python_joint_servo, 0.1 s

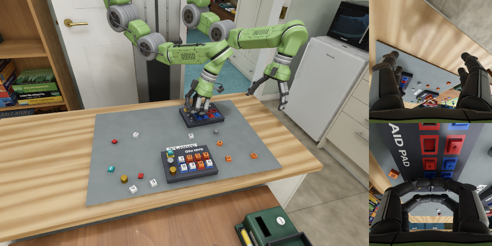R joints -46 20 27 58 93 158 142, 447 84 45, 6 -35 -94, 99 15 0, 0, tips 19 -7 130, 18 7 130, -18 5 129, -18 -5 129. L joints 34 -14 78 44 143 138 -49, 471 386 96, 13 -20 -97, 84 54 0, 126, tips 19 70 147, 18 -72 147, -18 -72 147, -18 72 147. Torso joints 738. Base. Camera 1118 -107 546, -76 18 -63, 20 98 4
right.servo_j([-0.807, 0.341, 0.477, 1.016, 1.617, 2.763, 2.478])
right.gripper.move(0.000)
right.move_thumb(0.019, -0.007, 0.130)
right.move_index(0.018, 0.007, 0.130)
right.move_middle(-0.018, 0.005, 0.129)
right.move_ring(-0.018, -0.005, 0.129)
left.servo_j([0.589, -0.242, 1.361, 0.770, 2.488, 2.403, -0.847])
left.gripper.move(0.126)
left.move_thumb(0.019, 0.070, 0.147)
left.move_index(0.018, -0.072, 0.147)
left.move_middle(-0.018, -0.072, 0.147)
left.move_ring(-0.018, 0.072, 0.147)
torso.move(0.738)
base.move(0.000, 0.000, 0.000)

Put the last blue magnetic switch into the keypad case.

right.servo_j([-0.807, 0.343, 0.472, 1.016, 1.620, 2.759, 2.482])
right.move_thumb(0.019, -0.009, 0.130)
right.move_index(0.018, 0.008, 0.130)
right.move_middle(-0.018, 0.009, 0.130)
right.move_ring(-0.018, -0.009, 0.130)
left.servo_j([0.589, -0.241, 1.360, 0.769, 2.488, 2.402, -0.847])
left.gripper.move(0.106)
left.move_thumb(0.019, 0.060, 0.147)
left.move_index(0.018, -0.060, 0.147)
left.move_middle(-0.018, -0.060, 0.147)
left.move_ring(-0.018, 0.060, 0.147)
